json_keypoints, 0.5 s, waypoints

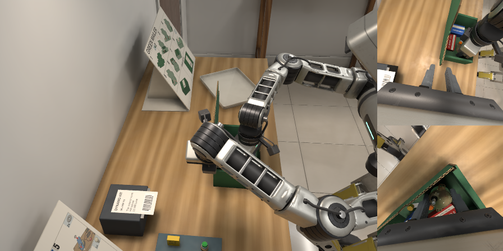R 455 48 892, 0 0 -100, 46 89 0, 49. L 558 174 1037, 0 -52 -85, -100 1 -1, 26. Base. Camera 523 795 1688, 11 -76 -64, -99 -12 -3
{"right": {"points": [455.8, 48.1, 1012.1, 439.5, 17.3, 892.1, 471.3, 79.1, 892.0]}, "left": {"points": [557.7, 236.7, 1139.6, 534.8, 174.2, 1037.1, 581.0, 173.7, 1037.5]}, "base": [0.0, 0.0, 0.000]}

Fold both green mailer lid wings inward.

{"right": {"points": [456.2, 48.1, 1002.1, 436.5, 10.7, 882.1, 475.2, 85.9, 882.1]}, "left": {"points": [557.5, 236.8, 1139.8, 534.6, 174.3, 1037.3, 580.8, 173.8, 1037.7]}}
